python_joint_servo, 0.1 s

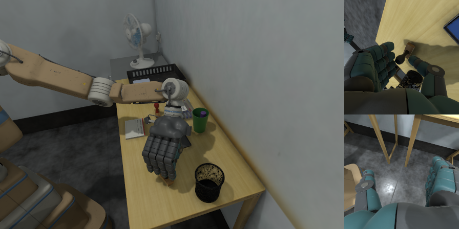R joints 22 40 74 83 -75 20, 613 -326 -18, 38 65 -66, 88 -48 3, 156, tips 0 -96 181, 43 93 184, 14 93 184, -14 93 184, -43 93 184. L joints 44 39 63 -111 99 91, 651 320 70, 13 -55 -82, 10 83 -54, 38, tips 0 34 180, 43 -30 184, 14 -30 184, -14 -30 184, -43 -30 184. Torso joints 419. Camera 872 -4 614, -39 67 -63, 88 48 -4
right.servo_j([0.389, 0.698, 1.293, 1.448, -1.302, 0.355])
right.gripper.move(0.156)
right.move_thumb(0.000, -0.096, 0.181)
right.move_index(0.043, 0.093, 0.184)
right.move_middle(0.014, 0.093, 0.184)
right.move_ring(-0.014, 0.093, 0.184)
right.move_little(-0.043, 0.093, 0.184)
left.servo_j([0.771, 0.673, 1.095, -1.939, 1.723, 1.585])
left.gripper.move(0.038)
left.move_thumb(0.000, 0.034, 0.180)
left.move_index(0.043, -0.030, 0.184)
left.move_middle(0.014, -0.030, 0.184)
left.move_ring(-0.014, -0.030, 0.184)
left.move_little(-0.043, -0.030, 0.184)
torso.move(0.419)

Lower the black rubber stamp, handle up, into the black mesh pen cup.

right.servo_j([0.389, 0.698, 1.294, 1.448, -1.302, 0.355])
left.servo_j([0.770, 0.668, 1.095, -1.943, 1.721, 1.585])
